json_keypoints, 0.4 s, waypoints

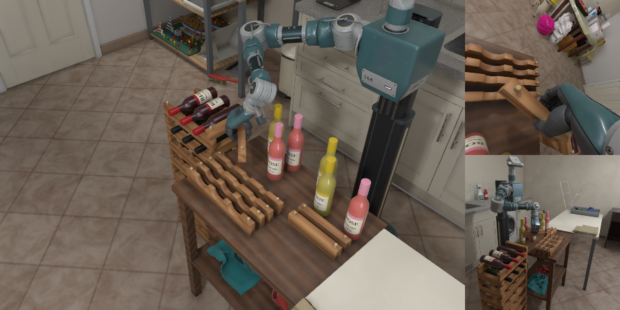R 459 -265 158, -27 -4 -96, 76 -62 -19, 23, tips 16 30 125, 24 68 125, 4 67 124, -13 73 122, -28 75 109. Base. Camera 1253 636 1146, -48 -57 -67, -76 65 -1
{"arm": {"points": [491.3, -260.4, 273.2, 442.2, -251.7, 161.9, 474.9, -278.6, 153.7], "thumb": [16.3, 29.8, 124.7], "index": [23.6, 68.4, 124.8], "middle": [3.9, 67.4, 124.4], "ring": [-12.6, 72.8, 121.7], "little": [-27.6, 75.3, 109.3]}, "base": [0.0, 0.0, 0.000]}

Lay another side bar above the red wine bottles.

{"arm": {"points": [465.4, -416.3, 280.5, 425.1, -402.9, 167.4, 441.3, -425.6, 162.5], "thumb": [17.5, 49.6, 118.7], "index": [22.0, 58.9, 122.6], "middle": [4.5, 58.3, 121.3], "little": [-27.3, 76.1, 109.3]}}
